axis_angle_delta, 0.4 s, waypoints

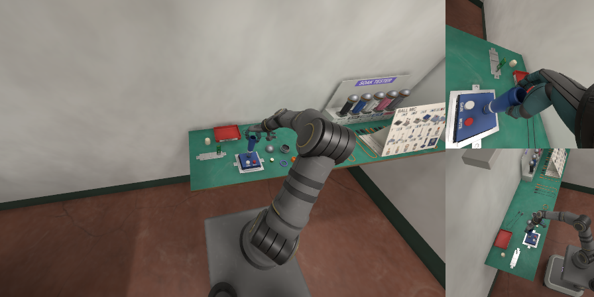R 515 -110 969, 0 0 -100, 73 69 0, 35, tips 12 13 105, 20 61 105, 5 60 105. Base. Camera 15 144 1558, 62 -12 -78, -18 -98 0

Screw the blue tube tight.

position: -0.2 0.0 -0.1; rotation: 0.00 0.00 -1.00 45.9; gripper: 2.0; thumb: 0.2 1.1 -0.1; index: -0.1 -0.5 -0.1; middle: 0.0 -0.5 -0.2
base: 0.0 0.0 0.0
